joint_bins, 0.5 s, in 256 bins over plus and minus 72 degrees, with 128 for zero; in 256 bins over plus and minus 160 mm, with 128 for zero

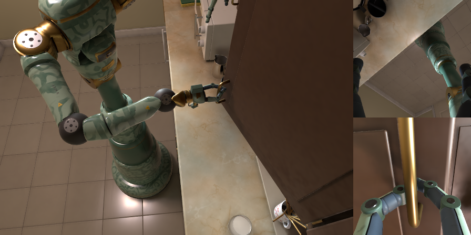R joints 73 24 -80 91 16 -15 -31, 507 100 1451, 60 80 -7, -80 60 0, 0, tips 0 1 93, 0 4 97. L joints 140 60 -117 97 -65 104 -56, 349 276 1539, 0 0 -100, 0 -100 0, 83, tips 0 50 96, 0 -49 97. Torso joints 762. Camera 701 -312 2064, -34 36 -87, 77 64 -3

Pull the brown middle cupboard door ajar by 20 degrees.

128 129 128 128 128 129 128 98 128 100 135 128 159 139 127 127 128 127 128 128 128 255 128 128 128 128 128 128 128
